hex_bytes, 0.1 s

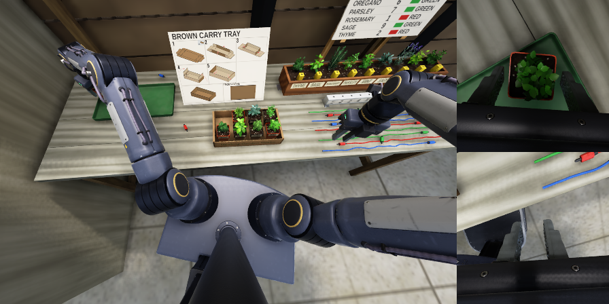R 401 480 260, 0 100 0, 98 0 -19, 26. L -630 568 581, -38 90 22, 50 -1 87, 72. Base. Camera 642, 0 92 39, 100 0 0

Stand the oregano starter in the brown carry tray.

800800800800800800C27800800800800800800B51800800800
